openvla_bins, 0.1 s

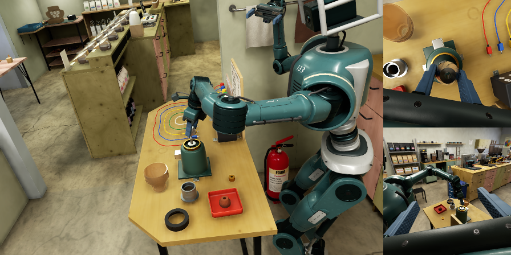R 298 -468 1259, -52 55 -66, -86 -35 38, 110. L -2 10 1168, -16 77 62, 44 -51 74, 40. Base. Camera 798, -12 -85 -51

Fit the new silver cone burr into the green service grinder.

128 128 128 128 128 128 255 128 128 128 128 128 128 71 128 128 128
